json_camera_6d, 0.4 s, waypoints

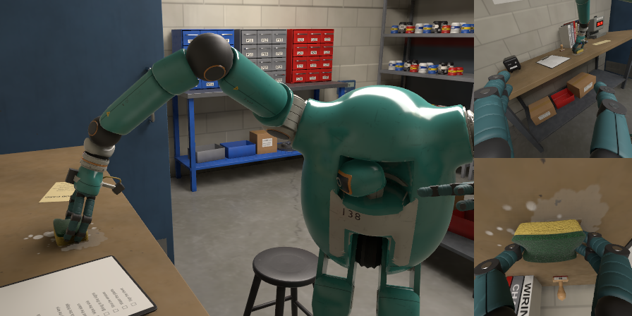R -377 159 1000, -35 93 7, 45 24 -86, 76, tips 0 -51 145, 12 42 147, -12 42 147. L 343 60 728, -99 13 3, 4 2 100, 126, tips 0 75 145, 12 -74 147, -12 -74 147. Camera 446, -1 -96 -27
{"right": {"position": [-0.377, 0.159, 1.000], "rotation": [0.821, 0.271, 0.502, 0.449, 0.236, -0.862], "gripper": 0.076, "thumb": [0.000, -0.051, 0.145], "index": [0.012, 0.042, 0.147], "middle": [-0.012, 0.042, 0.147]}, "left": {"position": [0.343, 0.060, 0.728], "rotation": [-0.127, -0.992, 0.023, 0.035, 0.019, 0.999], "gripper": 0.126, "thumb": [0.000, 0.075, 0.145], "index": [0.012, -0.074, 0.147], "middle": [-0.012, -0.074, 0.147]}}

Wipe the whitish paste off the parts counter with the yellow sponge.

{"right": {"position": [-0.324, 0.153, 1.027], "rotation": [0.826, 0.258, 0.502, 0.449, 0.238, -0.861], "gripper": 0.060, "thumb": [0.000, -0.046, 0.146], "index": [0.012, 0.038, 0.147], "middle": [-0.012, 0.037, 0.147]}, "left": {"position": [0.343, 0.060, 0.728], "rotation": [-0.127, -0.992, 0.023, 0.035, 0.019, 0.999], "gripper": 0.126, "thumb": [0.000, 0.075, 0.145], "index": [0.012, -0.074, 0.147], "middle": [-0.012, -0.074, 0.147]}}
